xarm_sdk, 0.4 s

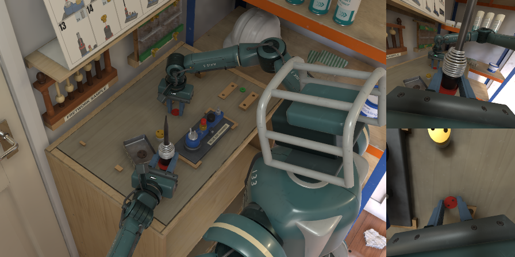R 576 -234 903, 0 0 -100, 94 34 0, 30. L 386 44 1089, 32 -94 -9, -95 -32 0, 35. Base. Camera -99 639 2101, 37 -54 -76, -80 -60 4
right.set_servo_cartesian([575.5, -234.3, 902.9, -179.8, -0.3, 110.1])
right.set_gripper_position(232)
left.set_servo_cartesian([386.4, 43.8, 1088.8, -179.7, -84.7, -71.4])
left.set_gripper_position(268)
base.move(0.0, 0.0, 0.0)

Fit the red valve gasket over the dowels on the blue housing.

right.set_servo_cartesian([537.2, -216.3, 961.4, -179.5, -0.1, 93.2])
right.set_gripper_position(171)
left.set_servo_cartesian([385.8, 43.8, 1090.6, -179.1, -84.9, -72.1])
left.set_gripper_position(199)
base.move(0.0, 0.1, 0.0)
